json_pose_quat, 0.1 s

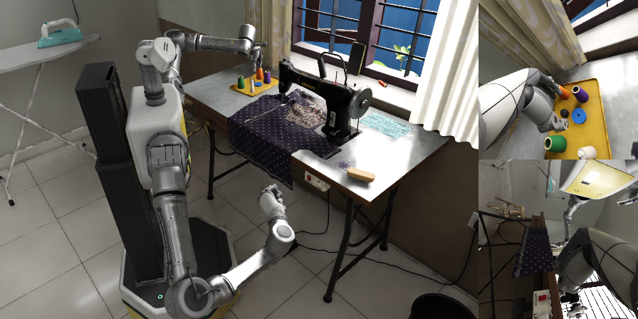R 432 -176 718, 62 73 -29, -59 68 44, 0, tips 22 48 87, 19 52 135, 6 47 80, -11 44 71. L 534 646 870, 0 2 -100, -44 -90 -2, 55, tips 13 -15 134, 25 -86 135, 7 -87 135, -11 -43 71. Base. Camera 165 -1117 1607, 11 79 -60, 98 -17 -5
{"right": {"position": [0.432, -0.176, 0.718], "rotation": [0.466, -0.152, 0.788, 0.372], "gripper": 0.000, "thumb": [0.022, 0.048, 0.087], "index": [0.019, 0.052, 0.135], "middle": [0.006, 0.047, 0.080], "ring": [-0.011, 0.044, 0.071]}, "left": {"position": [0.534, 0.646, 0.870], "rotation": [0.010, -0.974, 0.225, 0.000], "gripper": 0.055, "thumb": [0.013, -0.015, 0.134], "index": [0.025, -0.086, 0.135], "middle": [0.007, -0.087, 0.135], "ring": [-0.011, -0.043, 0.071]}, "base": [0.000, 0.000, 0.000]}

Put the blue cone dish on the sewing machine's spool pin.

{"right": {"rotation": [0.466, -0.152, 0.787, 0.373], "thumb": [0.023, 0.048, 0.088], "index": [0.018, 0.052, 0.135], "ring": [-0.011, 0.044, 0.072]}, "left": {"position": [0.539, 0.642, 0.863], "rotation": [0.010, -0.982, 0.187, 0.001], "thumb": [0.013, -0.014, 0.134], "index": [0.026, -0.086, 0.136], "ring": [-0.011, -0.044, 0.071]}}
